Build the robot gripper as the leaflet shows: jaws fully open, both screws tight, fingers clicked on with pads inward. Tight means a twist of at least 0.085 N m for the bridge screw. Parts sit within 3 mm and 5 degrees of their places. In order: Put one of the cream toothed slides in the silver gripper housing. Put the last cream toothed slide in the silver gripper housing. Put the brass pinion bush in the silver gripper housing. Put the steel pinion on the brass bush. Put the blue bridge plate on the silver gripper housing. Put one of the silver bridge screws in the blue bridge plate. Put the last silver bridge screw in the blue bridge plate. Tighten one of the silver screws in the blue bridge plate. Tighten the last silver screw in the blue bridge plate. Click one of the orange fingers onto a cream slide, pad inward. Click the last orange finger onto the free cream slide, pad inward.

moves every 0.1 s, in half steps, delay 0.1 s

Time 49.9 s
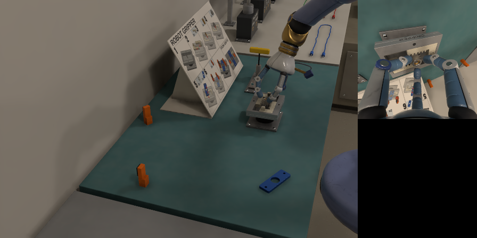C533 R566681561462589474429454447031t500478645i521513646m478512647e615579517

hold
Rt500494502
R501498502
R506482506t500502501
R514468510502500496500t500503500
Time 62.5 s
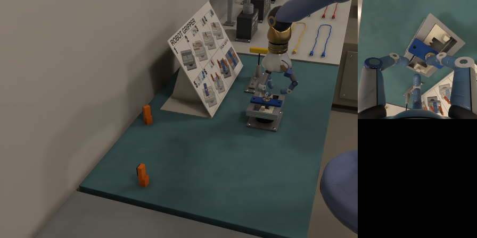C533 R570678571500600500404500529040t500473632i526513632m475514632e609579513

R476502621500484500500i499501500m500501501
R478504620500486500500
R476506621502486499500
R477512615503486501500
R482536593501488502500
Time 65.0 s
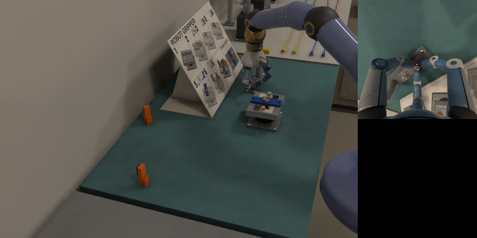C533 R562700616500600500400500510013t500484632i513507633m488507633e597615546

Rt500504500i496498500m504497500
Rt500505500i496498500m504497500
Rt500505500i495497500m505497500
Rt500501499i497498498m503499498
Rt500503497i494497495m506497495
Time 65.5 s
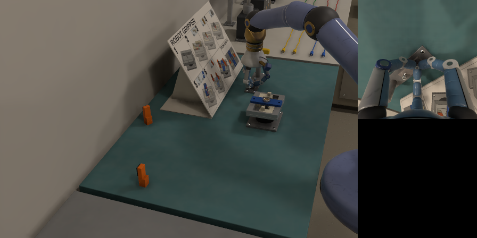C533 R562700616500600501400500510005t500489634i509506634m491505634e597615546

Rm506497493
Rm505497495
Ri496497496
Ri496497497m504498498
hold
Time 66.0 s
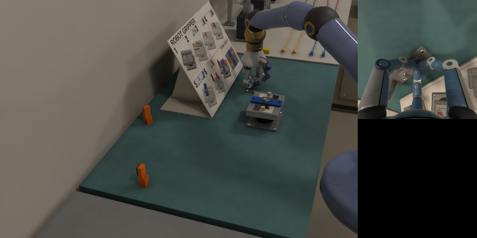C533 R562700616500600501400500510004t500488633i509505632m492504632e597615546

hold
R500482500
R500460500
R501436497
R500420493500492500500
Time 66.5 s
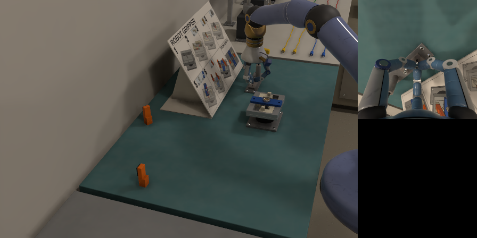C533 R562692616500600501400500510005t500488632i509505632m492505632e598612545

R495418470500458500500
R493428445499422498500
R492454429499404498500
R491478424497396499500
R491494424496394498500
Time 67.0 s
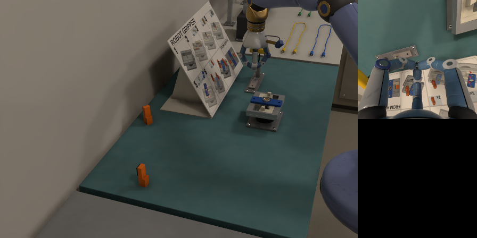C533 R560676601499600501418500443005t500488632i509505632m492505632e603596534

R490498426498394497500
R489500424497392499500
R490498423497392499500
R492498426497394499500
R491500424497394499500
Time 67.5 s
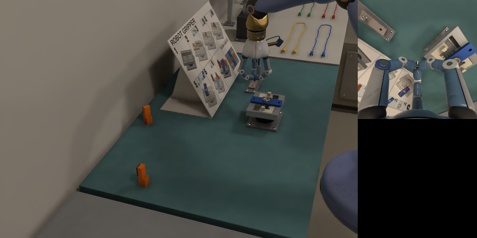C533 R557676580500600501506501400005t500488632i509505632m492505632e610586525

R490502426498394501500
R492504429498398501500
R495510448499426498500
R496516469499456498500e510500505
R497512485498480501500
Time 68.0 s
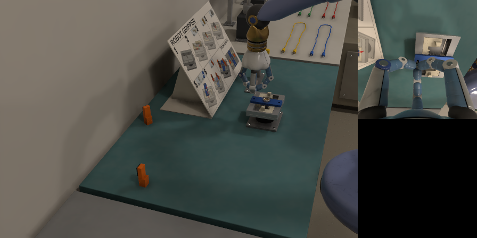C533 R555679565501600501574500433005t500488632i509505632m492505632e615582521

hold
hold
hold
hold
R498502501499500498500
R498506501e502506513
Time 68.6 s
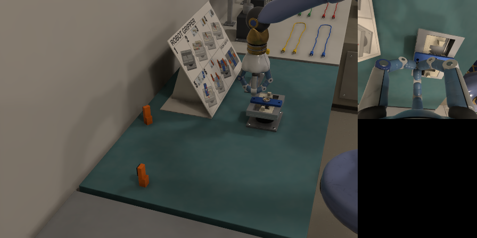C533 R555679564500600500575500434005t500488632i509505632m492505632e615582522

R498508501e507506514
R500508500e505506511
R500508500e504504509
R500508500e507504510
R500508500t500504497i497498498m504497497e507506510
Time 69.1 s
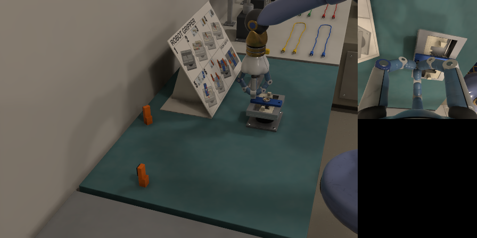C533 R555681564501600500575499434005t500488632i509505632m492505632e616583525

R500506500e505506508
R500504500
R501504502
R501504502
R500504500
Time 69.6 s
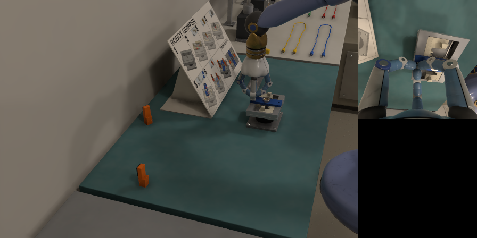C533 R555683564501600500575499434005t500489632i509505632m492504632e617584527

R500504500
R500504500
hold
hold
R500500500500522500500t500504497i495496497m505497497
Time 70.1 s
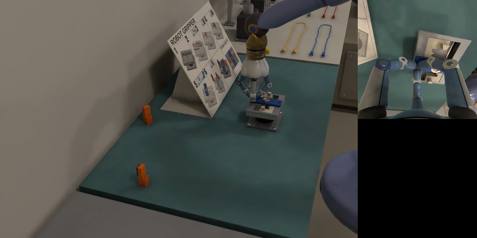C533 R555684565501600500575499434005t500489632i509505632m492504632e617585527

R500500500500550500500t500505496i494496495m507497495
R500500500500580500500t500503497i492495494m508496494
R498502501500606500500t500503498
R498502501502616499500i493497496
R501502502502618499500t500503499m506496496
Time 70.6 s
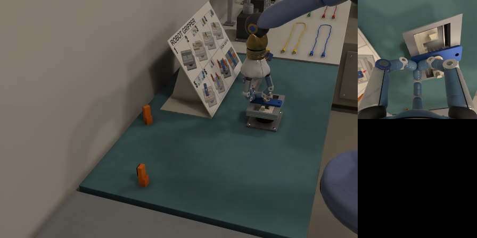C533 R555684564500600499517499401003t500490631i509504631m492505631e613583523

R501502502502618499500i493498496
R500502500502616499500i494499497m505496497
R500502500502618499500
R501502502502618499500t500501499i496499498m503498498
R501502502502618499500
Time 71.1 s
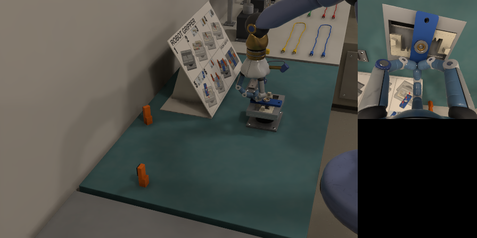C533 R555684564500600500419500442003t500489631i509505631m492504631e608582518

R500502500500618500500
R500502500501616502500t500502499
R500502500502616499500i497499499
R500502500502618499500m502498499
R500502500502618499500i496498498m503497498
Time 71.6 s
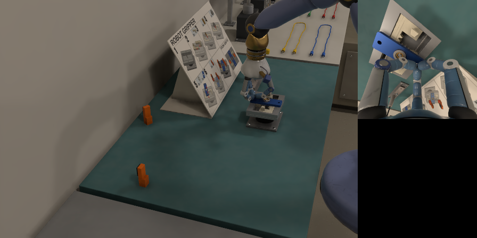C533 R555684564501600500412501547004t500489631i509505631m492504631e604582513

R500502500503616501500
R500502500501616502500
R500502500500618500500
R500502500502616499500
R500502500502618499500
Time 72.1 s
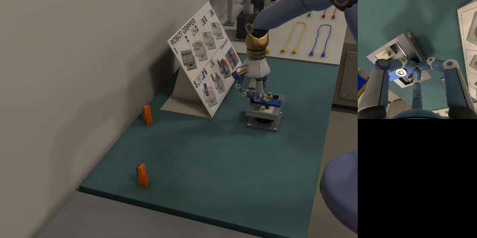C533 R555684565501600500504500600004t500489631i508505631m492504632e599582509

R500502500503616501500
R500502500503616501500t500504498m505497497
R500500500502616499500
R498500501502618499500t500503498i497498499m504498498
R498500501503618501500
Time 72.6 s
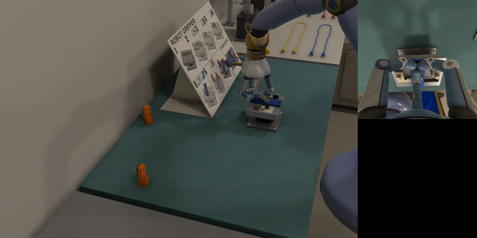C533 R555684564501600499591499541004t500489631i508505632m491504632e593584504

R498500501503618501500
R498502501503616501500i496498498m505496497e481506486
R498502501502616499500t500503498i496497497m506495496
R501502502500608500500i496498497m505495496
R499502503500568500500
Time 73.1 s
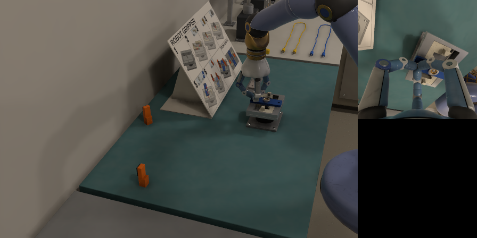C533 R555684564500600499577499437004t500490631i509505632m491505632e588586500

R499500503502524499500i495498497m506495496
R499500503502504499500i495497496m507495495
R501500502500500500500t500503498i494496496
Ri495497496m506496496
Rt500501500i498499499m502499499
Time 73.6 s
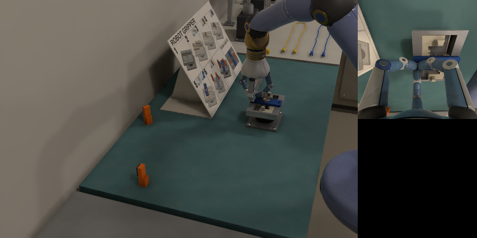C533 R555684564500600500562499422005t500489631i509506632m490505633e587586499

Rt500499500i501500500m499500500
Ri501501500m499501500
Rt500498500i502501500m498501500
Rt500497500i503501500m498501500
Rt500496500i504502500m497502500
Rm497502500
Rt500499500m498501500
Rt500499501i502501500m498501500
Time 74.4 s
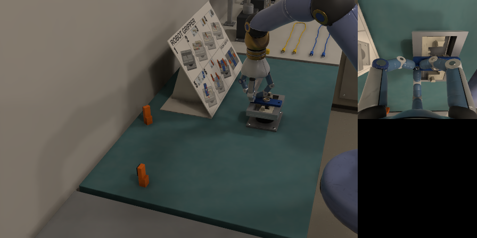C533 R555684565500600500563499422014t500485631i513508632m486507633e587586499

Rt500499501m499501500
hold
R500494500t500499501
R499478503500496500500
R500464512500488500500
R506466539500462500500
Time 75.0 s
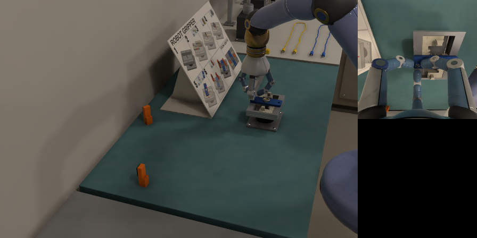C533 R555680566500600500566500425017t500483633i514509632m485508633e588585499

R512478566500434500500
R515490581501418497500
R513496582501416497500
R513498582502416499500
R514500584500416500500
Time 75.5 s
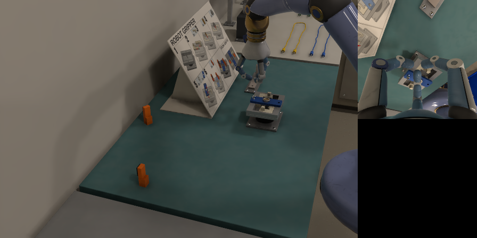C533 R559677586502600501599498487017t500483633i514509632m485508633e590591515

R514500584502414499500
R513502582502416499500
R515500581501416497500
R516502583501416497500
R514508584501416497500
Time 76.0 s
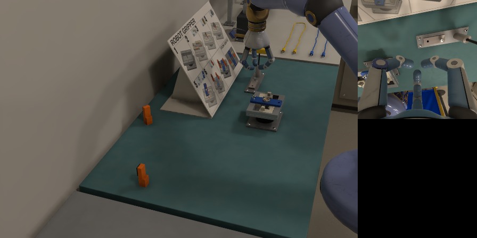C533 R563677609503600503578496563017t500483633i514509632m485508633e593602534

R512518581501420497500
R509542568502436499500
R507564551500454500500
R504564528500476500500
R500550512503492501500
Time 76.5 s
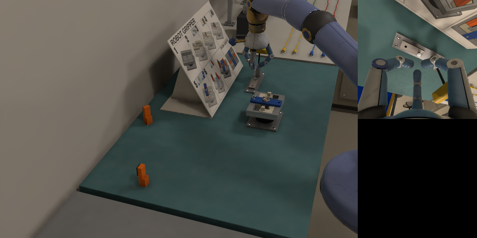C533 R566688625503600504536496593017t500483633i514509632m485508633e597621549

R498526501
R499508498
hold
hold
R500512500
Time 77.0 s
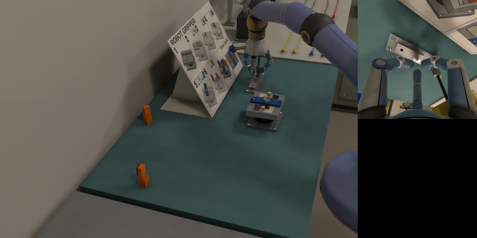C533 R565692626502600505535494593017t500483633i514509632m485508633e596621548

R500524500
R498528501
R498526501
R500522500
R500516500
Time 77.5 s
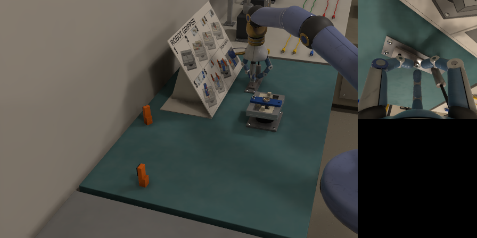C533 R565699626502600505535495593017t500483633i514509632m485508633e595623549

R500508500
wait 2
Rt500503500i498499500m503499500
Rt500505500i496497500m504498500
Rt500505500m504498500
Rt500505500i496497500m504497500
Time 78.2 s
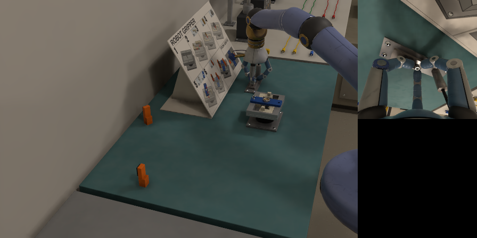C533 R565700626502600505535494593012t500487633i512507633m488507633e595624549

Rt500505500i496498500m504497500
Rt500502500i498499500m502499500
Rt500501498i497499497m503499497
Rt500503497i494497495m506497495
Rt500503497
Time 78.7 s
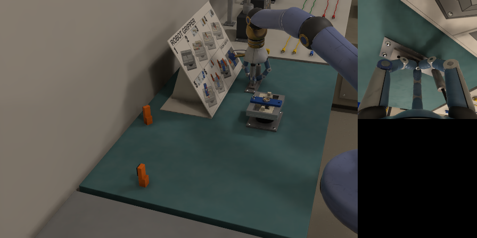C533 R565700626502600505535494593006t500490633i510506633m490506633e595624549

Ri495497497
hold
hold
R501482497
R499460496
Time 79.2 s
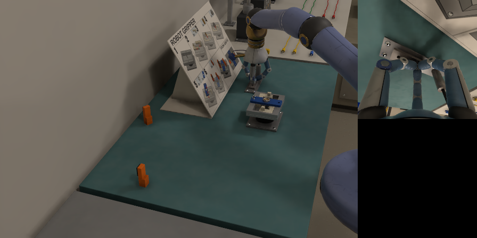C533 R565700626502600505535495593005t500490632i509505632m491505632e595623549

R500434493498498501500
R501416490498490501500
R505418471498456497500
R506432451497418495500
R508454440495398496500
